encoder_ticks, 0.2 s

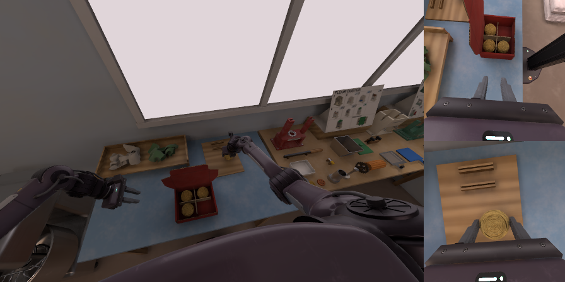R joints 30 18 -22 44 -29 -46 45, 621 -279 71, 31 -2 -95, -8 -100 0, 67. L joints 35 62 -52 94 -70 5 15, 422 242 224, -4 -50 -87, -100 9 0, 28. Torso joints 936. Base. Head -16 50. Camera 131 -20 862, 61 -18 -77, -27 -96 0
2395,2248,1801,2554,1720,1520,2556,67,2449,2754,1452,3120,1255,2108,2219,28,936,0,0,2048,1866,2618

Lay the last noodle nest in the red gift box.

2313,2292,1827,2726,1647,1454,2641,64,2449,2755,1453,3122,1255,2108,2221,28,935,0,0,2048,1867,2618
